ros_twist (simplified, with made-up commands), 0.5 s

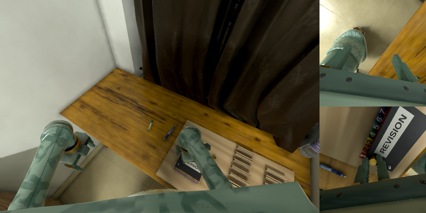R 312 -141 829, 0 0 -100, -100 -6 0, 17. L 312 289 932, 0 1 -100, 95 -31 -1, 91. Base. Camera 96 -6 1540, 60 -5 -80, -9 -100 0

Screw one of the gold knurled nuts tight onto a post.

right_twist: {linear: {x: 0.000, y: 0.000, z: 0.000}, angular: {x: 0.00, y: 0.00, z: 0.01}}
right_gripper: {position: 0.032}
left_twist: {linear: {x: 0.000, y: 0.000, z: 0.000}, angular: {x: 0.00, y: 0.00, z: 0.00}}
left_gripper: {position: 0.091}
cmd_vel: {linear: {x: 0.000, y: 0.000}, angular: {z: 0.000}}
